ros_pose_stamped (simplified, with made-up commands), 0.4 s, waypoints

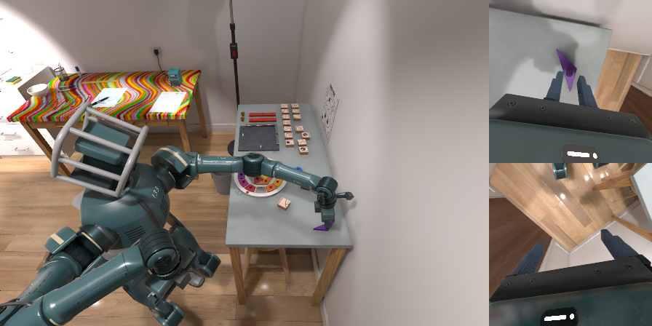R 398 -124 282, 0 0 -100, 0 100 0, 110. L 641 416 56, 15 6 -99, 42 -91 1, 28. Base. Camera 697 -232 967, -40 59 -70, 85 53 -4
right_pose: {position: {x: 0.3979, y: -0.1236, z: 0.2823}, orientation: {x: 0.000, y: 1.000, z: 0.000, w: 0.000}}
right_gripper: {position: 0.1100}
left_pose: {position: {x: 0.6414, y: 0.4158, z: 0.0556}, orientation: {x: -0.973, y: -0.216, z: -0.081, w: 0.013}}
left_gripper: {position: 0.0278}
base: {forward: 0.0000, left: 0.0000, turn_left: 0.000}

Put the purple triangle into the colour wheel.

right_pose: {position: {x: 0.3978, y: -0.1235, z: 0.2824}, orientation: {x: 0.000, y: 1.000, z: 0.000, w: 0.000}}
left_pose: {position: {x: 0.6432, y: 0.4185, z: 0.0444}, orientation: {x: -0.973, y: -0.216, z: -0.084, w: 0.014}}
base: {forward: -0.0001, left: 0.0002, turn_left: 0.000}
